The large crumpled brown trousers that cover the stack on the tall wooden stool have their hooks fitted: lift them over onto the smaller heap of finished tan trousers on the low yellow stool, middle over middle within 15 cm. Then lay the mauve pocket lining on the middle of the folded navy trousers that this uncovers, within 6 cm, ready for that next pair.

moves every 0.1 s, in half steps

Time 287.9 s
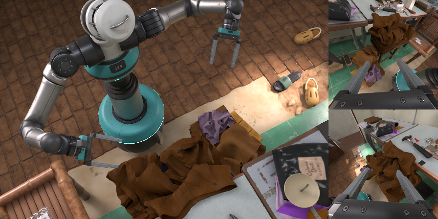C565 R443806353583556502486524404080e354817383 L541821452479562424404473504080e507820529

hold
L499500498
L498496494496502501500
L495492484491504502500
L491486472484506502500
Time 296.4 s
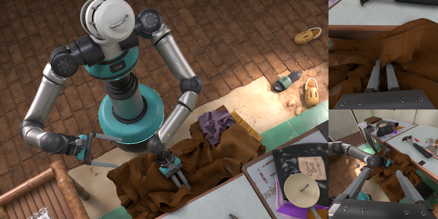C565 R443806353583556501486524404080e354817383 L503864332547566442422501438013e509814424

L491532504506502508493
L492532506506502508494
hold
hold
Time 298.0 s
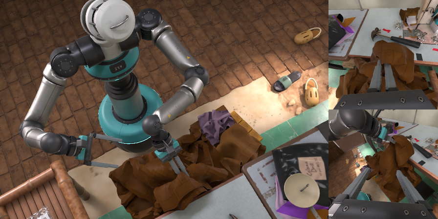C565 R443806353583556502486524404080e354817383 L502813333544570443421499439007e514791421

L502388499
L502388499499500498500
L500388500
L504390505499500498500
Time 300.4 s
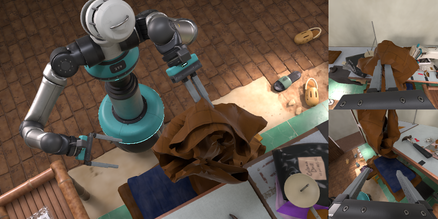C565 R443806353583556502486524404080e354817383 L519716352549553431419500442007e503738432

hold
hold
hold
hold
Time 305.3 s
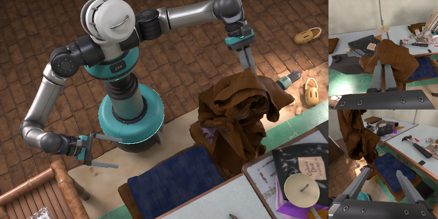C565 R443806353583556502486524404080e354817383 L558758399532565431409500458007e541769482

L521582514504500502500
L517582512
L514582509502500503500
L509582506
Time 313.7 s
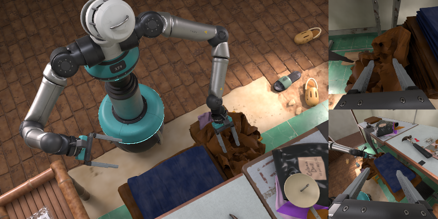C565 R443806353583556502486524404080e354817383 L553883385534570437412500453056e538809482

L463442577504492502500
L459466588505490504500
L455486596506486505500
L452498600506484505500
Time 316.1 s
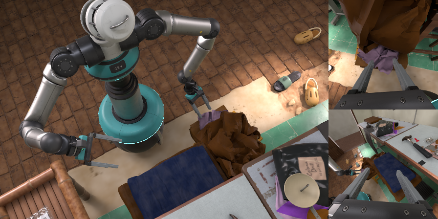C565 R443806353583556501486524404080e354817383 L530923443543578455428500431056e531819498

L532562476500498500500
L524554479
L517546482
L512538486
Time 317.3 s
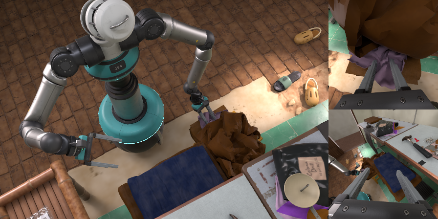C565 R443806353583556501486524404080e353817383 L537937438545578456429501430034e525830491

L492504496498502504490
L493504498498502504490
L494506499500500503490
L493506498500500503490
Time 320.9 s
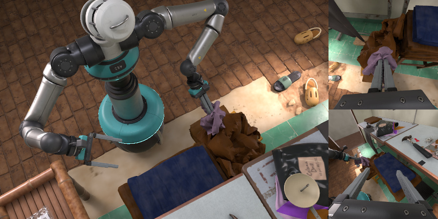C565 R443806353583556501486524404080e353817383 L532863417541578452424500435004e538793503

L491426424499514498500
L479426426498518497500e512508456
L469424428496522498500
L460424430496524498500
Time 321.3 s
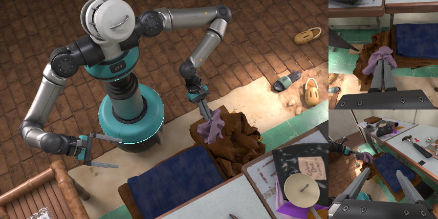C565 R443806353583556501486524404080e354817383 L527846401534576445415500447004e540795494

L453428430497526500500
L454434422496526498500
L455442416496526498500
L456452408494524499500
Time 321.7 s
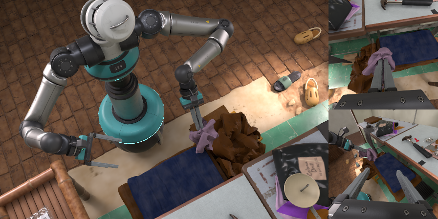C565 R443806353583556501486524404080e354817383 L517833384524575438407500464004e541797478

L455462403494520499500
L451470401494518499500
L447478405493516498500
L441484407493514498500
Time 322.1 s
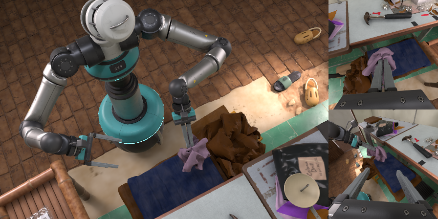C565 R443806353583556501486524404080e354817383 L506827363516572433403500476004e538800458

L437492409494512499500
L436496411494510499500
L438498417494510499500
L449498431496508498500
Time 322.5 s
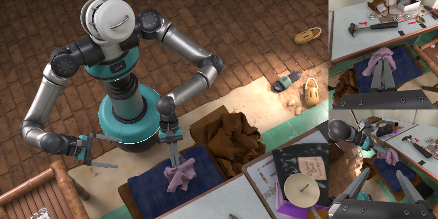C565 R443806353583556501486524404080e354817383 L492826344511570430401500484004e529801439

L463500450497506500500
L481500474
L494500492
hold
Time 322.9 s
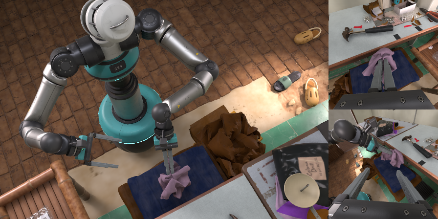C565 R443806353583556501486524404080e354817383 L489826339510569429401500486004e524801433

hold
hold
hold
L501502502
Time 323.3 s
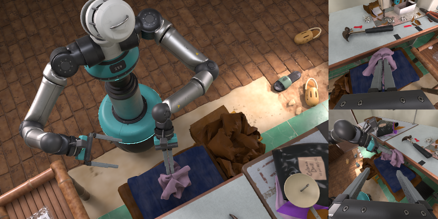C565 R443806353583556501486524404080e353817383 L489826340510569429401500486004e524801433

hold
hold
hold
L501524504
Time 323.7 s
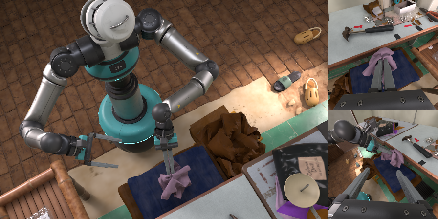C565 R443806353583556502486524404080e354817383 L489826340510569429401500486004e524801433

L500550507
L500572507
L499582508
L500584510
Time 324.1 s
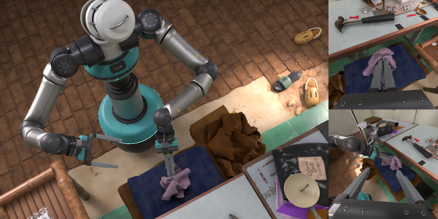C565 R443806353583556502486524404080e354817383 L489842341510569429401500486004e524808436

L500578507
L501572504
L500564503
L500554500
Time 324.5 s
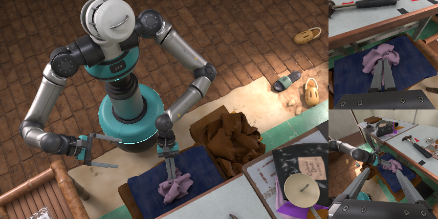C565 R443806353583556501486524404080e354817383 L489857342510569429401500486004e523815440

L498542501
L498524501
L500508500
hold
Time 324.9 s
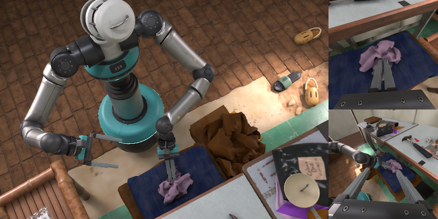C565 R443806353583556501486524404080e354817383 L489862342510569429401500486004e522818440

hold
L500500500500500500540
hold
hold
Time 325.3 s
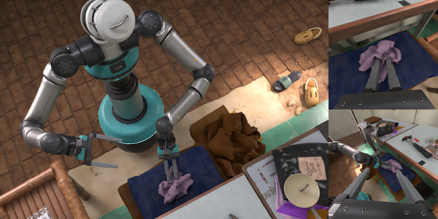C565 R443806353583556501486524404080e353817383 L489862342510569429401500486022e522818440

hold
hold
hold
L500496500
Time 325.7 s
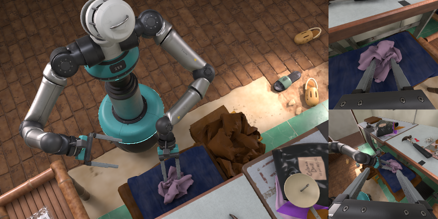C565 R443806353583556501486524404080e353817383 L489862342510569429401500486044e522818440

L501480504
L499460508
L498438511
L498424514500500500536
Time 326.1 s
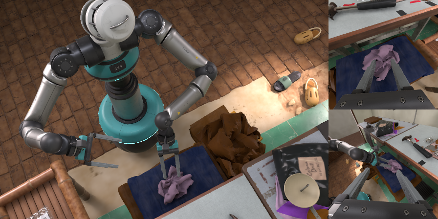C565 R443806353583556502486524404080e354817383 L489852344510569428401500486044e524814440

L500414513
L500410507
L500410503
L500414500
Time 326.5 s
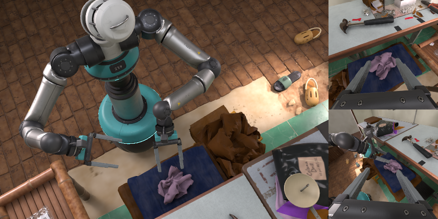C565 R443806353583556502486524404080e354817383 L489832346510569428401500486078e527805438

L500432500
L500450500
L500474500
L500492500
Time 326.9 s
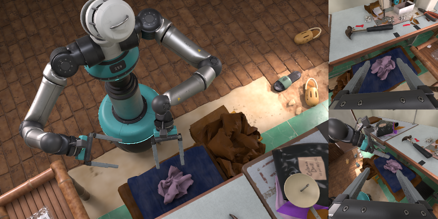C565 R443806353583556501486524404080e354817383 L489823346510569429401500486080e527800436

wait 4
L499500498
hold
hold
hold
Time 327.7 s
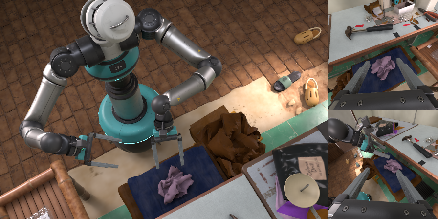C565 R443806353583556501486524404080e354817383 L488823346510569429401500486080e527800436

hold
hold
hold
hold
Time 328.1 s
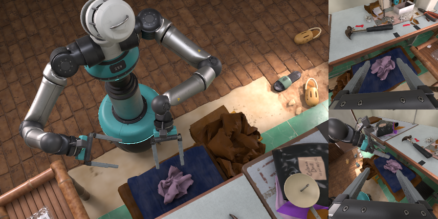C565 R443806353583556501486524404080e354817383 L488823346510569429401500486080e527799436

hold
hold
hold
hold
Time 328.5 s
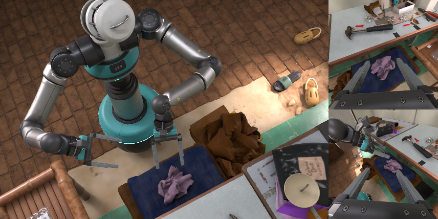C565 R443806353583556501486524404080e354817383 L488823346510569429401500486080e527799436

done
